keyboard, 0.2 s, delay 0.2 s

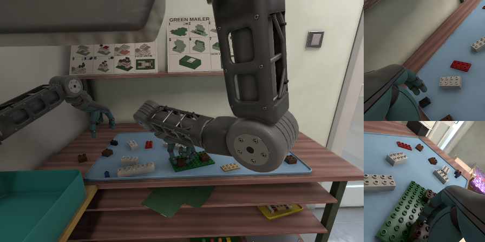R -13 368 594, 0 100 1, 96 0 27, 27, tips 16 24 124, 24 66 125, 7 67 124, -11 43 56. L -330 280 694, 0 100 0, -36 0 -93, 83, tips 15 3 124, 24 -92 126, 6 -97 125, -10 -40 67. Base. Camera 399, -1 34 94, 100 3 0

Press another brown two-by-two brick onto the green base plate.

R> a1 r9 z25 thumb 0 -9 0 index -1 10 0 middle 0 10 1 ring 1 -2 6 L> f21 s2 x35 thumb 0 -7 0 index 0 5 0 middle 0 6 0
